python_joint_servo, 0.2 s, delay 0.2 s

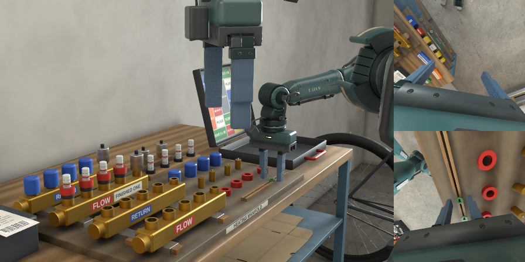R joints 106 121 -120 134 -107 84 -29, 202 -439 42, -1 0 -100, 71 -70 -1, 34. L joints 134 33 -119 74 -55 98 -146, 504 230 362, 0 0 -100, 0 100 0, 110. Torso joints 422. Base. Camera 660 817 480, -20 -95 -24, -98 20 0
right.servo_j([1.842, 2.116, -2.097, 2.344, -1.875, 1.470, -0.508])
right.gripper.move(0.034)
left.servo_j([2.337, 0.576, -2.076, 1.296, -0.965, 1.711, -2.541])
left.gripper.move(0.110)
torso.move(0.422)
base.move(0.000, 0.000, 0.000)

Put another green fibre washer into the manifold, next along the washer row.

right.servo_j([1.842, 2.113, -2.109, 2.339, -1.883, 1.461, -0.507])
right.gripper.move(0.015)
